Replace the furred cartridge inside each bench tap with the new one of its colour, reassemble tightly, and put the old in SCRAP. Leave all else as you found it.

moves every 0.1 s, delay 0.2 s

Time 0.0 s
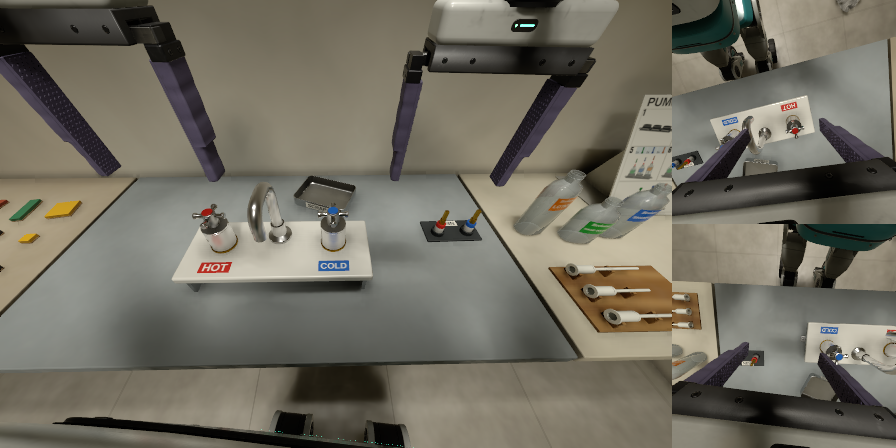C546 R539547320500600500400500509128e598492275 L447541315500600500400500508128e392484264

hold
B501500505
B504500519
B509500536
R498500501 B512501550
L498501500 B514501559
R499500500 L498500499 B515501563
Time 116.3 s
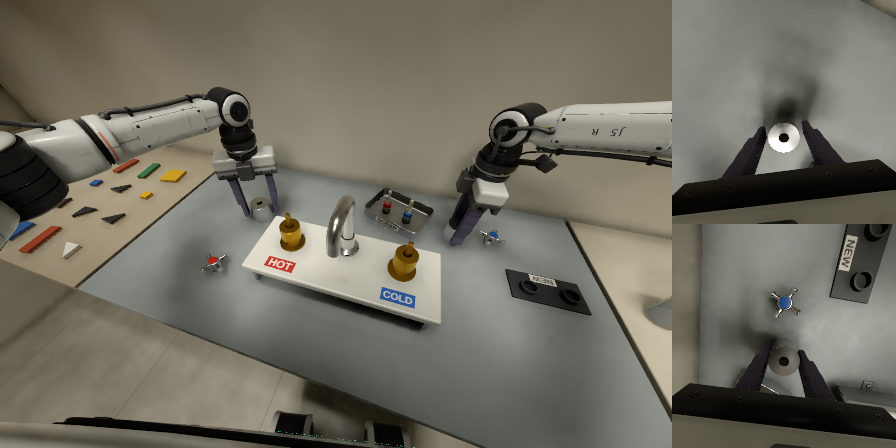C546 R575608348500600500473500404049e607518283 L450608368500600500597500523058e408537306

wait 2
R500493500500499500500 L500493500500499500500
R499484499500497500500 L500485499500497500500
R494472495500495500500 L503474496500495500500
R487463490500494500500 L507465491500493500500
R480461484500493500500 L513461483500492500500
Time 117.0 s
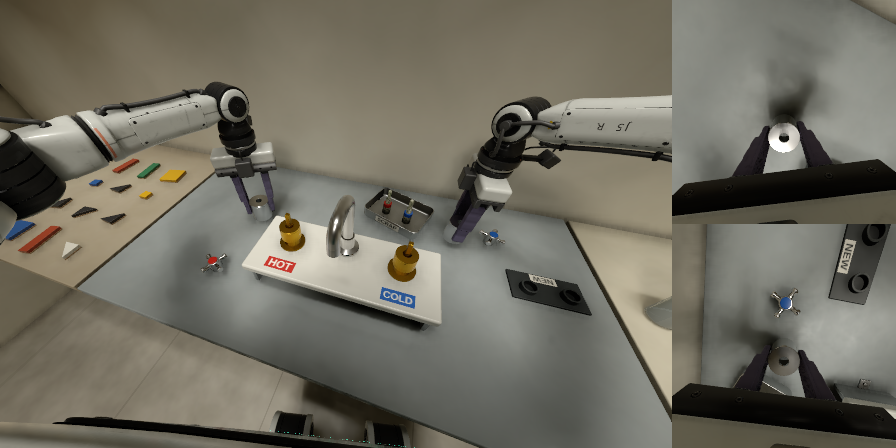C546 R575604347500600500475500403049e607516282 L450605368500600500597500525049e407535306

R474464479499492500500 L517463477500492500500e497480496
R470468476499492500500 L520466473500493500500
R468470474499493500500 L521469471499493500500
R467471473500493500500e492479494 L523470470499492500500
R466473473500492500500 L524472469499492500500
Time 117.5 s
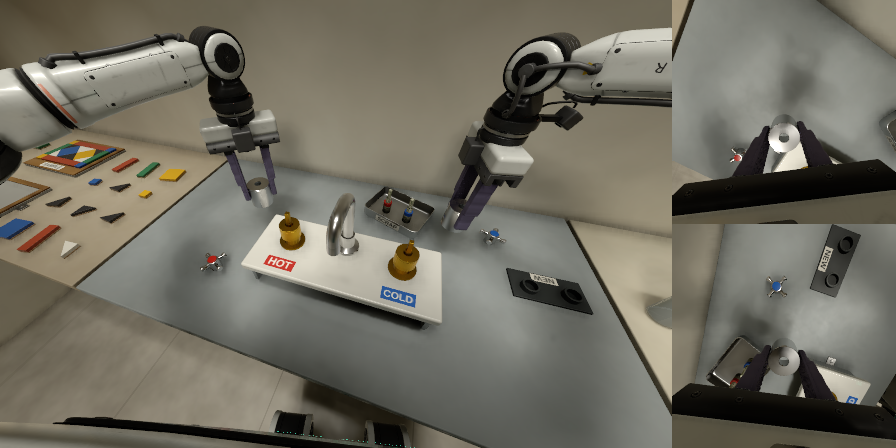C546 R561582337500600500490500400049e606504277 L459582356500600501592500540049e405523303

R465475473499492501500 L524473468499492500500
R465477473499493501500 L524475468499492500500
R466478473500493500500 L523478470500493500500e508484499
R468482475500492500500 L520483473500493500500e507487499
R476491481499492501500 L515493481499492499500e505493500
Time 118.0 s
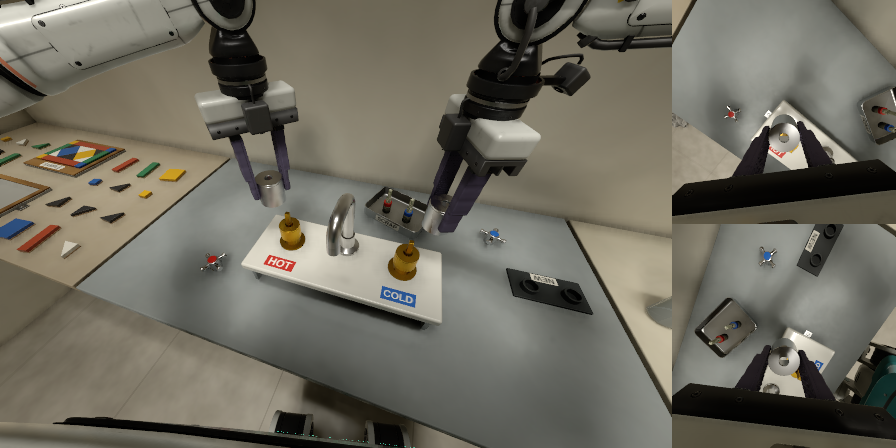C546 R542568321500600500505500400049e600494275 L472567339499600500585500553049e408515303

R485501488499493501500 L509505490499493499500
R492514494 L504518496
R497525498500499500500 L501526499500499500500
R500526500 L499525500
R501521501 L500520500
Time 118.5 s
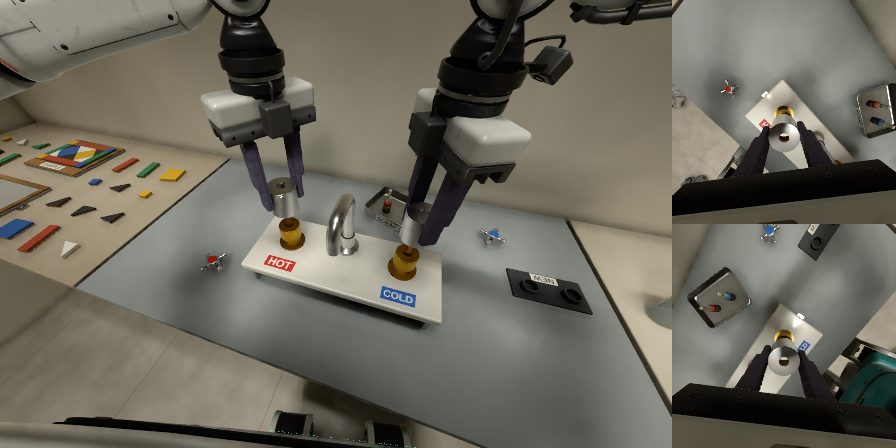C546 R532567314500600500516500401049e597493276 L478568331500600500579500562049e409515303

R500515500 L500514500
R500511500 L500509500
R500506500 L500505500
hold
hold
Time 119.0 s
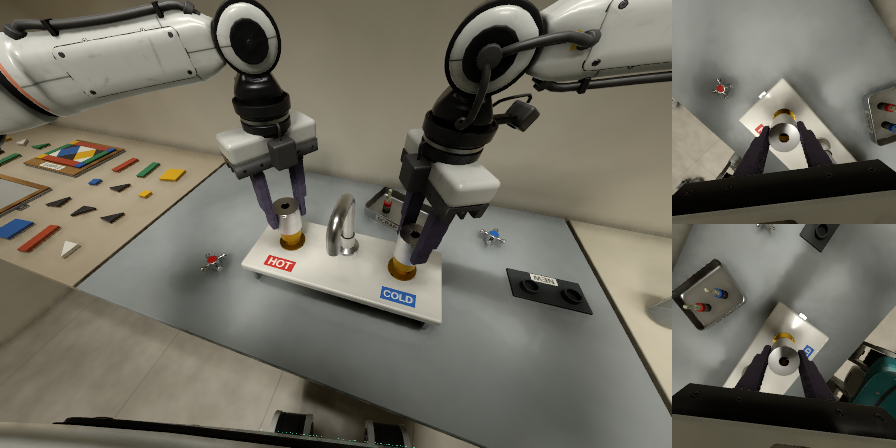C546 R532578314500600500516500401049e598497279 L477578331500600500578500562049e408520304

hold
R500507500 L500507500
R500516500 L500516500
R500521500 L500521501e499507501
R500522500 L500522501e498505500
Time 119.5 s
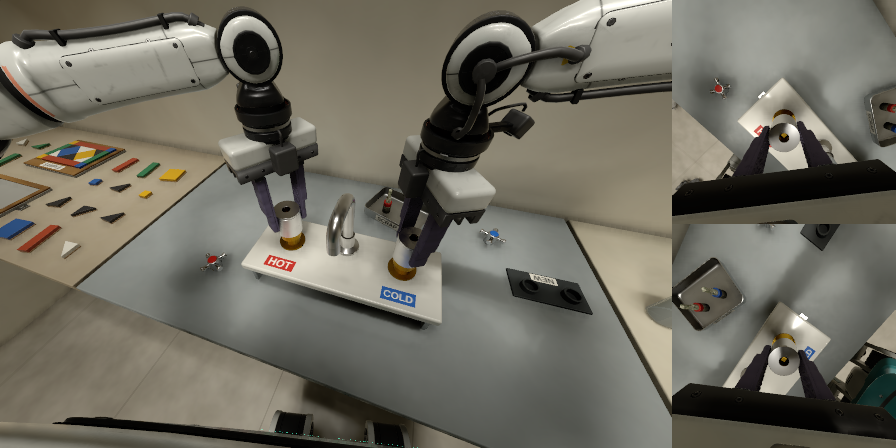C546 R532580314500600500516500401049e598497279 L477581331500600500578500562049e408521304

R500519500 L500519500e497507500
R500515500 L500515499
R500514500 L500514500
R500518500 L500518500
R500519500 L500519500
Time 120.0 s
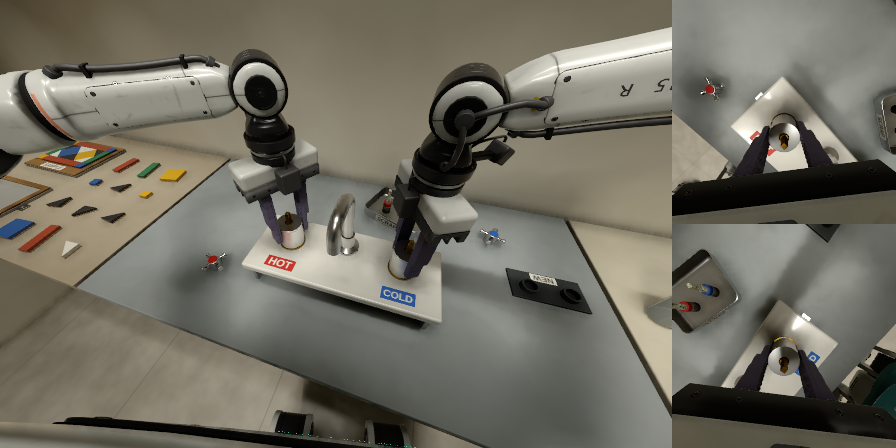C546 R532588314500600500516500401049e597501283 L477588332500600500578500562049e407524305

R501516500499500500490
R501513500500500500490
R501513500500500500490
hold
hold
hold
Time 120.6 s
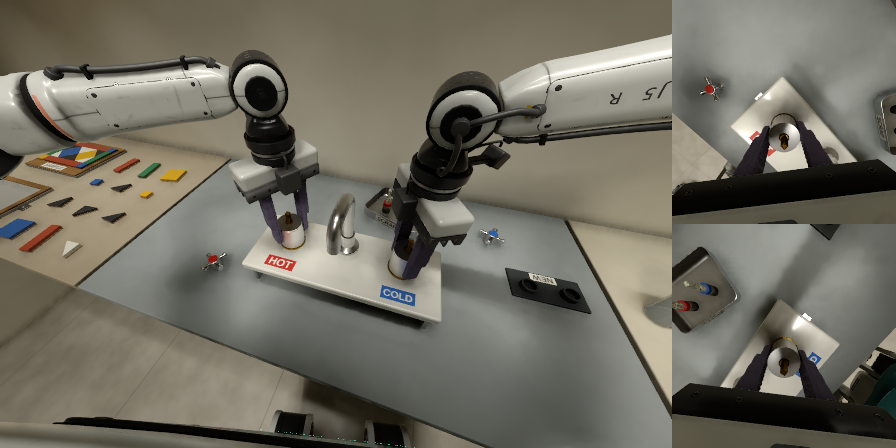C546 R532590315500600500516500401049e597501284 L478588332500600501578499562049e408524306

hold
R501509500 L500515500
R501506500 L500510500
R501501500 L500503500
R501497500e499495498 L500498500
L500497500
hold
R501496500
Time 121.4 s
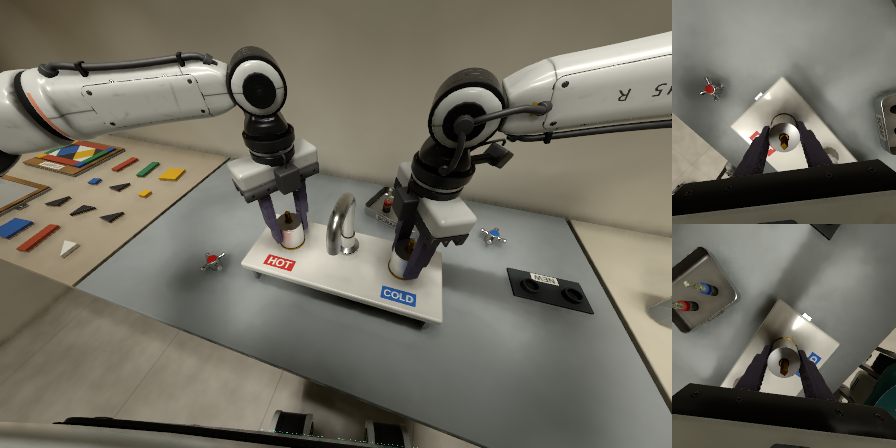C546 R532589314500600500516500401049e597500282 L477588331500600501578500562049e407524304

hold
R501497500500500500517 L500497500499500500518
hold
hold
hold
hold
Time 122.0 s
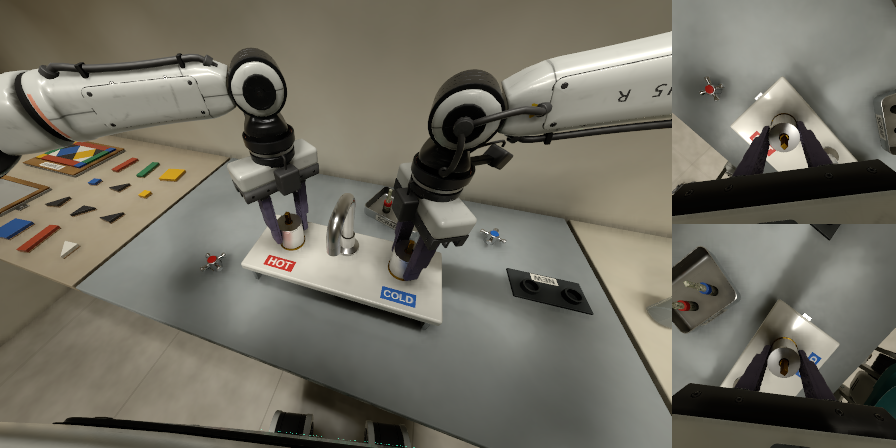C546 R532589314500600500516500401059e597500282 L477588331500600501578500562049e407524304

hold
R500499500 L500500499
R500492500499496500500 L500496499
R500483500500493500500 L500490500500498500500
R500471500500492500500 L500480500
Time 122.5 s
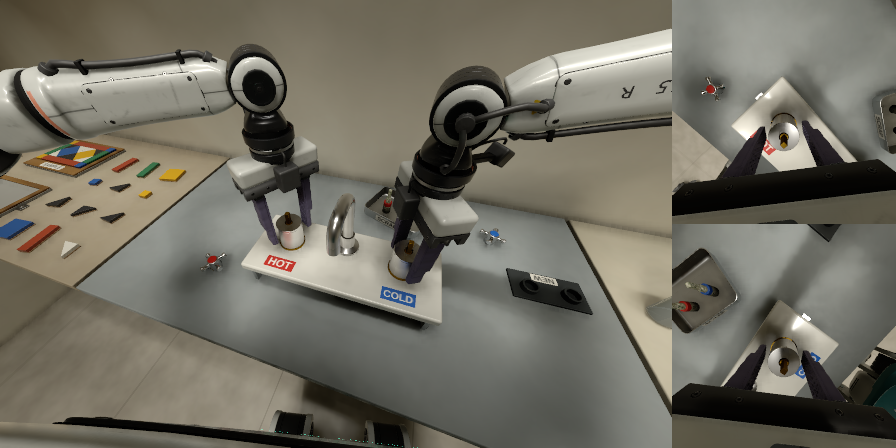C546 R532588314500600500517500402066e597500282 L477587331500600500578500562067e407523304

R500462500500492500510 L500471499500498500510
R502467501500492500500 L500470500500498500500
R505478502500491500500 L499474500500498500500e503485497
R517490508500491500500 L495483499500498500500
R530500514500492500500 L488492498500498500500
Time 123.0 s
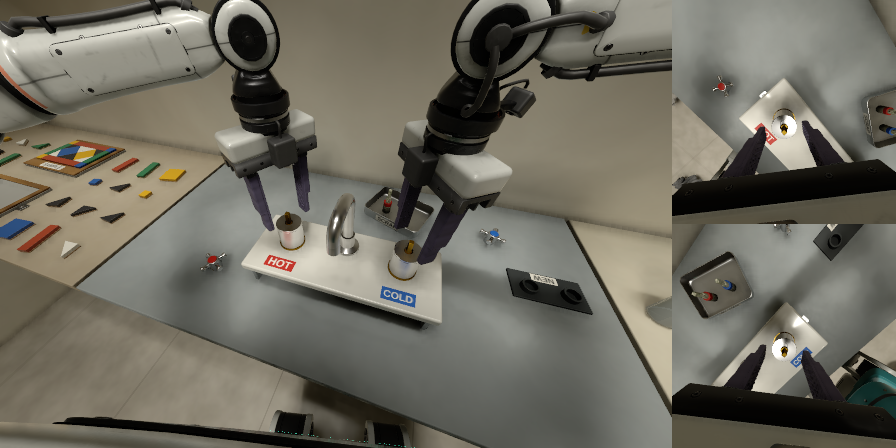C546 R533573314500600500531500405074e598496278 L477575331500600500576500565073e408519304

R540507519500492500500 L479501498500498500500
R545510522500492499500 L470508497500498500500
R546513522500492499500e519514492 L464513496499498500500
R546514522500492500500e517513492 L461516496499498501500
R546515522500492500500 L461517495500498501500
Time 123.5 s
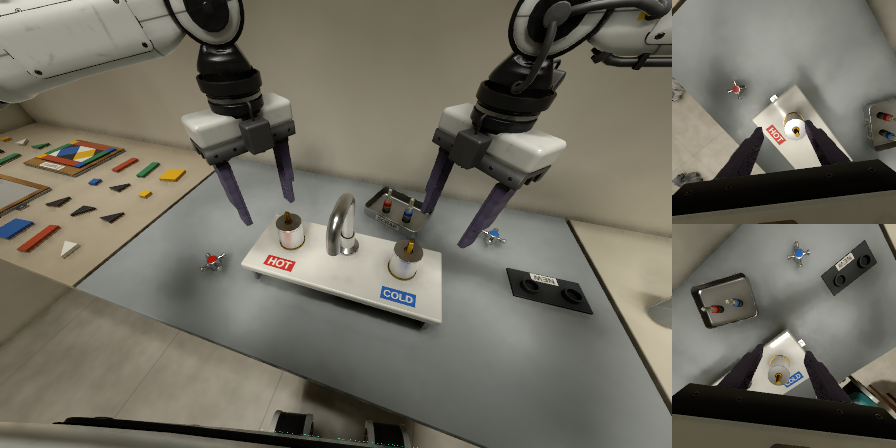C546 R553573323500600500548500412076e610503273 L466572330501600500573499568077e397519297

R546516522500492499500 L462518495500498500500
R545516521501491499500 L462520496500498500500
R545517521501491499500 L463522496500498501500
R545520521501492499500 L466524496500498501500
R542523520500492500500 L470526496e482509478
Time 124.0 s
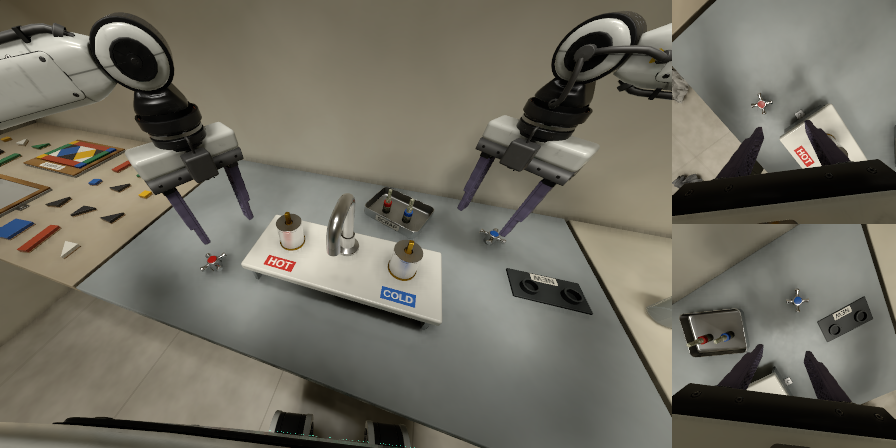C546 R576581334499600499560500420076e616511271 L447582328501600500571499571077e384525288

R534527517500492500500 L478528497500498500500
R525529512501492499500 L488527499
R513525507501494499500 L495521499
R503519503e500505502 L499514500
R499510500501499500500e500500501 L500507500
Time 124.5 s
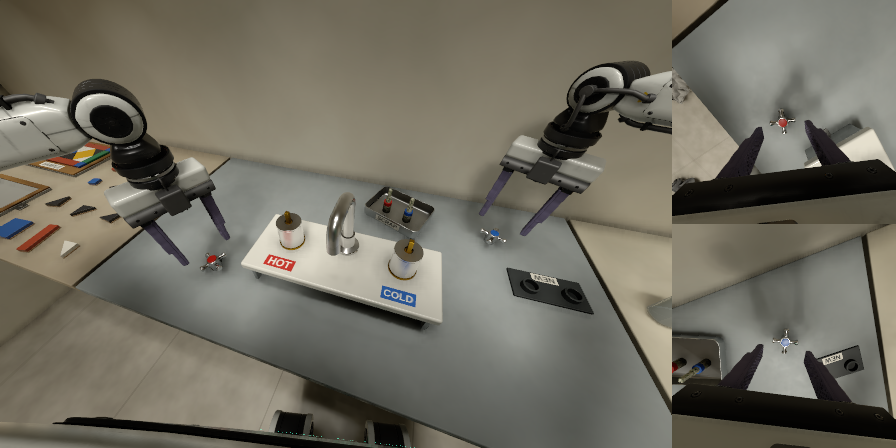C546 R596594344500600499572500430076e618519273 L433596326500600500568500573077e375531278

R499503500 L500502500500499500500
hold
hold
R500504500 L500504500
R500510500 L500510500
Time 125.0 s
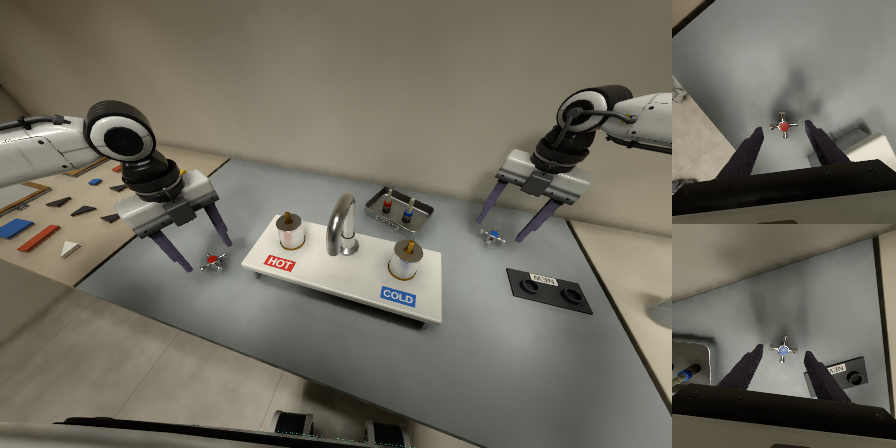C546 R597600344500600500574500432076e618521273 L432600326500600500568500574077e375533277

R500518500 L500517500
R499522500 L500522500
R500519500 L500519500
R500513500 L500513501
R500506500 L500506500
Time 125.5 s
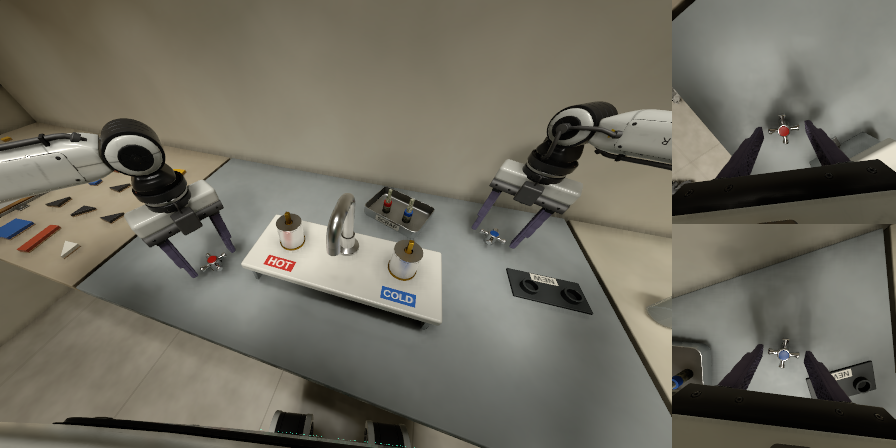C546 R597608344500600500574500432076e618524274 L432608326500600500568500574077e375535278

hold
hold
R500500500500500500468 L500500500500500500467
hold
hold
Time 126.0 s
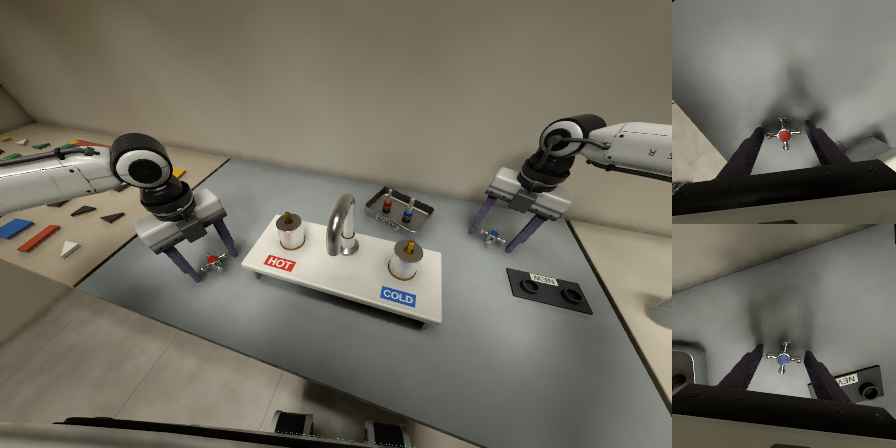C546 R597610344500600500574500432076e618525274 L432611326500600500568500574077e375536278

hold
hold
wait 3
R500493500500499500500 L501494500
R498484499500498500500 L501488501500498500500
R491472496500496500500 L503478501500496500500
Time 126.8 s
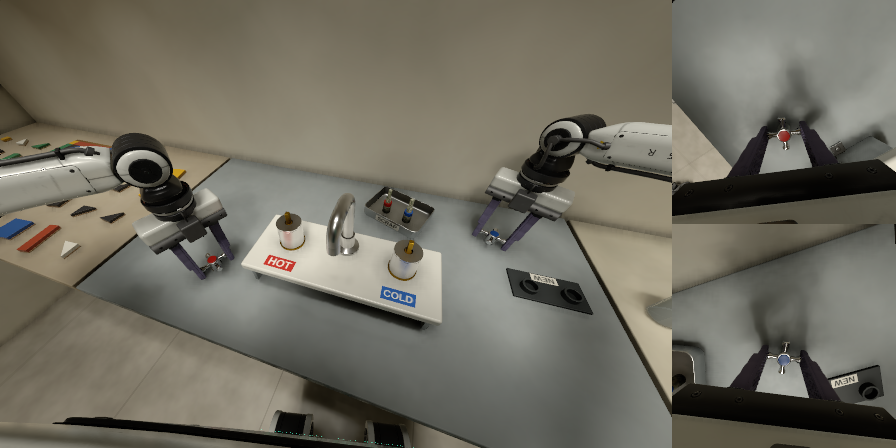C546 R597611344500600500574500432057e618525274 L432611326500600500568500574057e375536278

R483464492500494500500 L507470500500494500500
R473463487500494500500 L515466501500493500500
R466468483499494500500 L523466502499493500500e514483517
R462472482499493500500 L528468503499493500500
R460474481500493500500e493482500 L530471504500493500500
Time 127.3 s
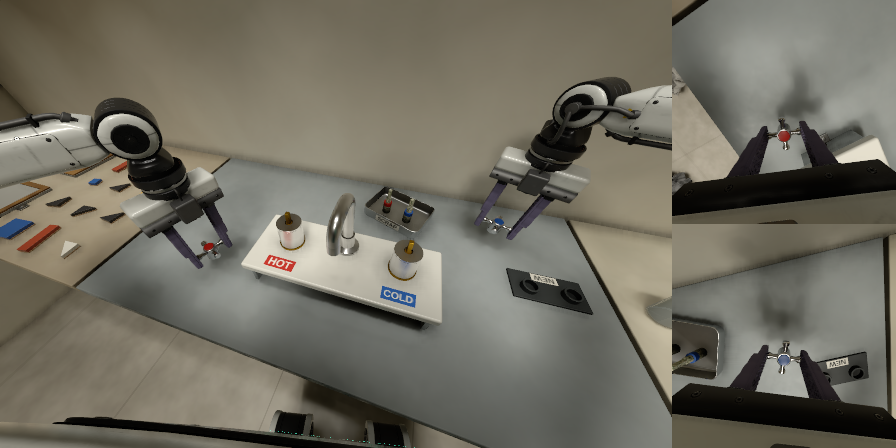C546 R590595341500600500579500439057e619519272 L436598327500600501561499579057e377532280

R458476481500493500500 L532472504500493500500
R457477480499494501500 L533473504500493500500
R458478480499494501500 L535475504500493500500
R458479480499493501500 L535476504500493500500
R457480480500493500500 L535476504501493500500
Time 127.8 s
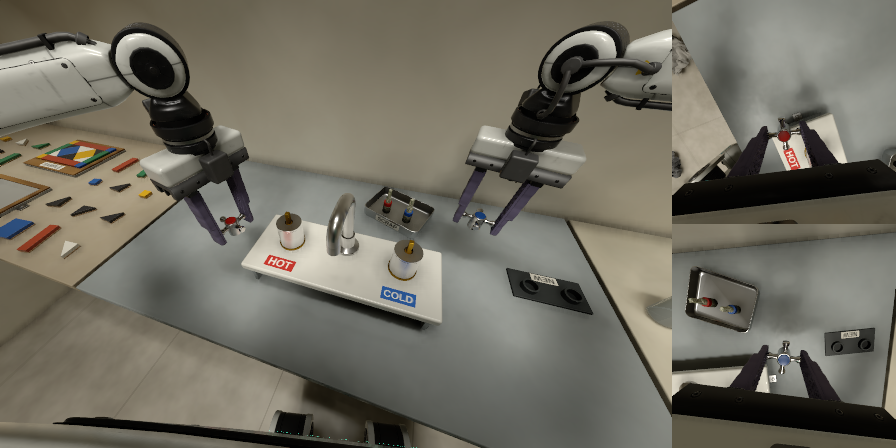C546 R567581330500600500586500449057e615510272 L453581329500600500550500587057e389523292

R457481480500494500500 L535479504501494499500e529483514
R457482480500494501500 L532483504500494499500
R459485480499493501500e478484507 L526488503500493500500
R467491484499493501500 L517498502500493500500
R477498489500494501500 L509506501500495499500
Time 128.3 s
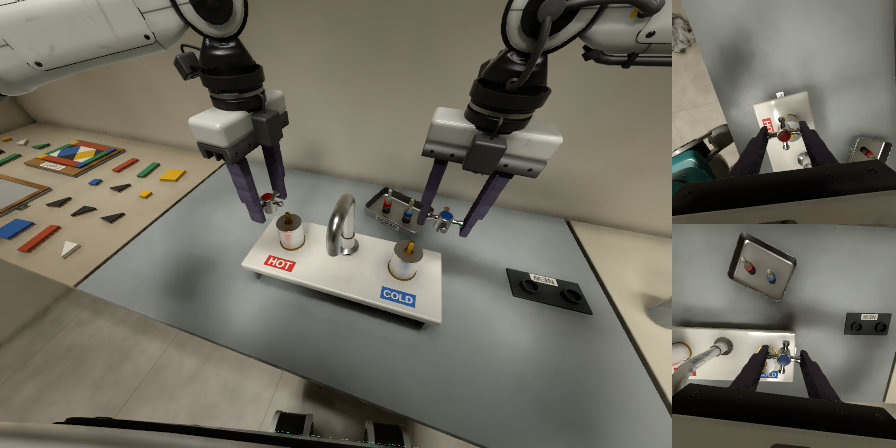C546 R543570319500600500592500461057e605502277 L472569331500600500538500593057e405515301

R488507495500496501500 L503511501
R496514499 L501513500500499500500
R500515500 L500511500
R501512500500500500500 L500508500
R501506500 L499505500
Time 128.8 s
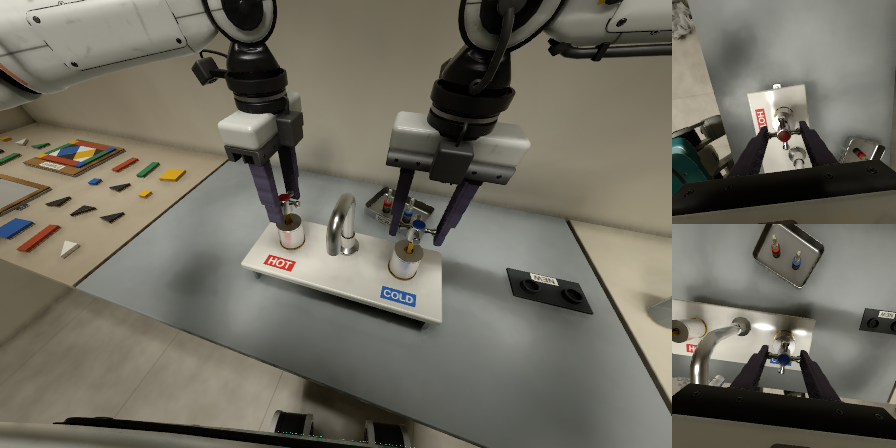C546 R532571314500600500595500469057e599499280 L478572331500600500530500595057e409516303

hold
hold
hold
R500504500 L500504500
R500508500 L500508500
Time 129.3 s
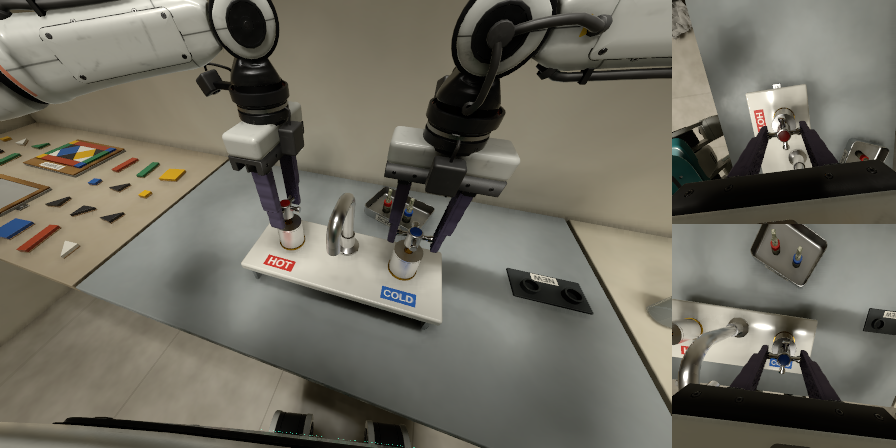C546 R532574314499600500595500469057e600501280 L478574331500600500530500595057e408517303

R500510500 L500510500
R500509500 L500509500
R500506500 L500505500
L500502500
hold
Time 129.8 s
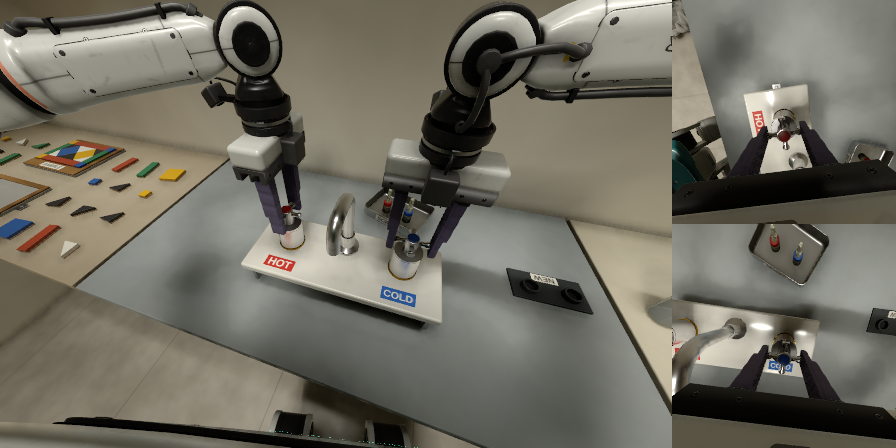C546 R532578314500600500595500469057e600502282 L478578331500600500530500595057e408519304

hold
R500502500500500500519 L500503500500500500519
hold
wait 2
R500500500 L500499500
hold
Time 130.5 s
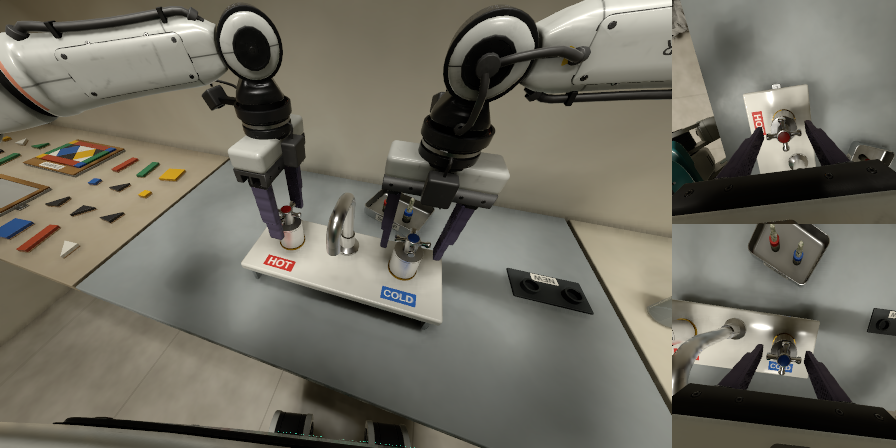C546 R532578314500600500595500469076e600502281 L477579331500600500530500595076e408519304

R500497501 L500496500
R500491500 L500491500
R501480499 L499480500e500489497
R504468497 L496468499e500483495
R509462492 L488462498e495483492
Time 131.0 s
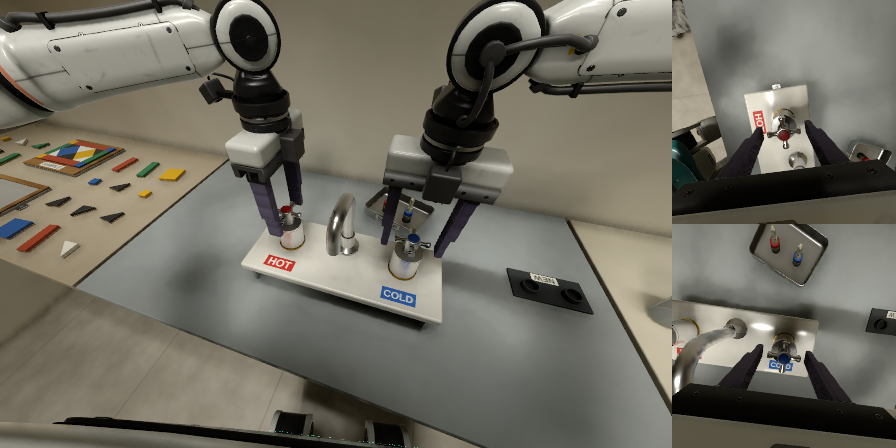C546 R532576314500600500595500469076e600502281 L477576331500600500530500595076e408518303

R516462486 L478463498e488487489
R521467481 L471467497e483489486
R525474478 L467474496e479487482
R523482480 L471482497e482488483
R516490486 L479490498e487494488
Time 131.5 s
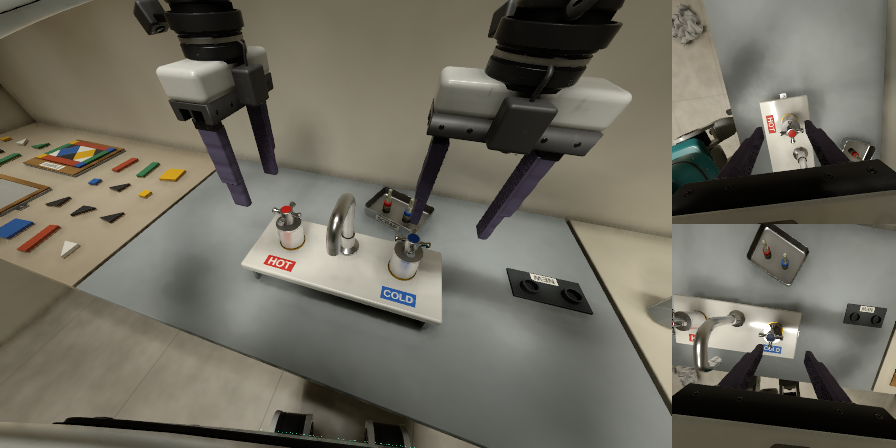C546 R541556307499600500595501469076e605496272 L467557330500600500530500595076e403510298

R509496493 L488496499
hold
R500500499
hold
R500500500 L500500500
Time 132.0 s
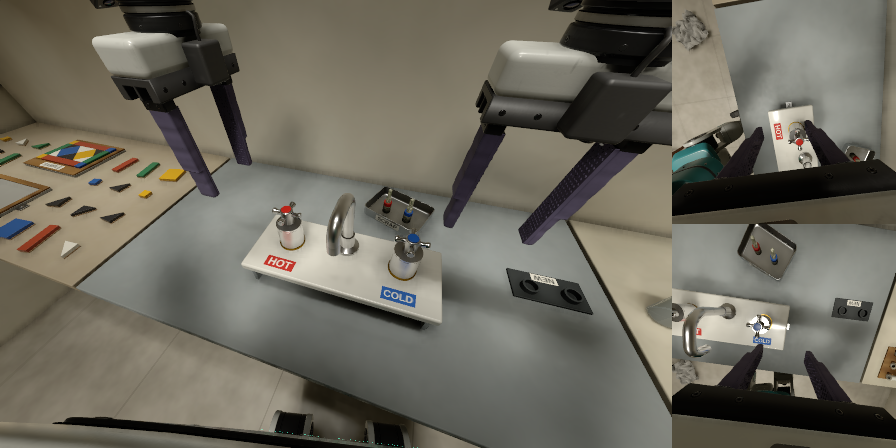C546 R547552301500600500595500469076e612496265 L459553329500600500530500595076e397507293

hold
hold
hold
hold
hold
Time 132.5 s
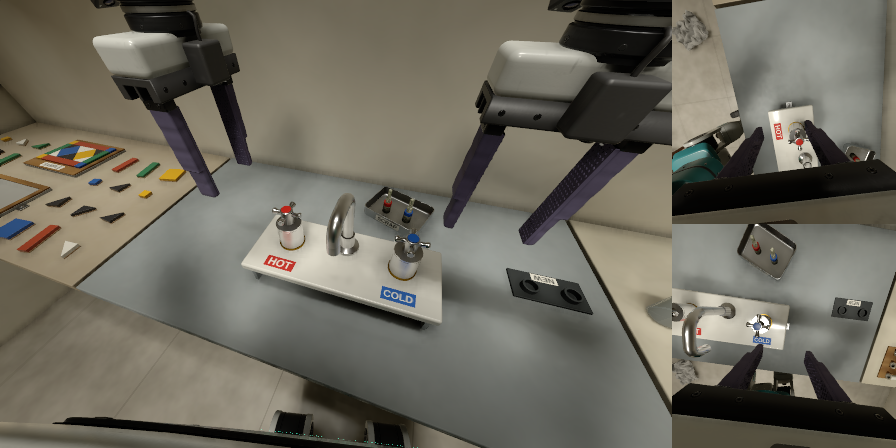C546 R547552301500600500595500469076e612496265 L459553329500600500530500595076e397507293

hold
hold
hold
hold
hold
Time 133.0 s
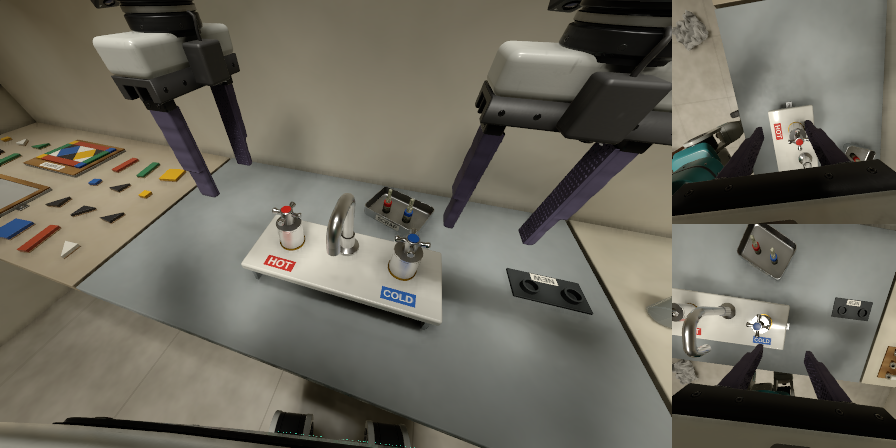C546 R547552301500600500595500469076e612496265 L459553329500600500530500595076e397507293

done
